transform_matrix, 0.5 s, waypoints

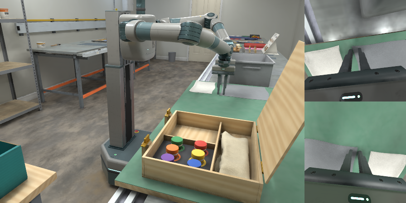R 636 -115 13, 1 0 -100, -100 0 -1, 21. L 634 121 13, 1 0 -100, 100 0 1, 21. Base. Camera 688 -1529 447, -32 88 -35, 94 34 1
right matrix: 0.001 -1.000 0.012 0.636 -1.000 -0.001 0.005 -0.115 -0.005 -0.012 -1.000 0.013; gripper: 0.021
left matrix: 0.004 1.000 0.012 0.634 1.000 -0.004 -0.003 0.121 -0.003 0.012 -1.000 0.013; gripper: 0.021
base: 0.000 0.000 0.000

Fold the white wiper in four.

right matrix: 0.001 -1.000 0.005 0.651 -1.000 -0.001 0.002 -0.117 -0.002 -0.005 -1.000 0.047; gripper: 0.020
left matrix: 0.003 1.000 0.004 0.648 1.000 -0.003 0.001 0.122 0.001 0.004 -1.000 0.048; gripper: 0.020
